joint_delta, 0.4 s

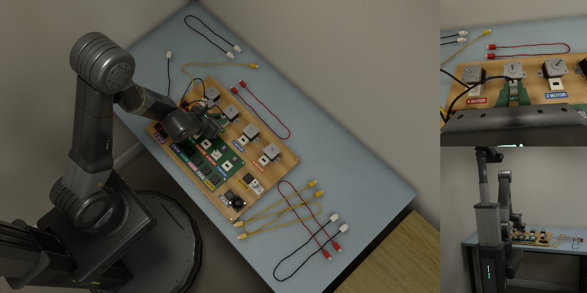R joints -7 43 114 14 -20 -7, 551 -19 55, 67 0 -74, 0 -100 -1, 16. Torso joints 432. Base. Camera 230 -498 1237, 20 32 -93, 74 -67 -7

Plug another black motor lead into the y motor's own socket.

R499521501488478514484 B500500500
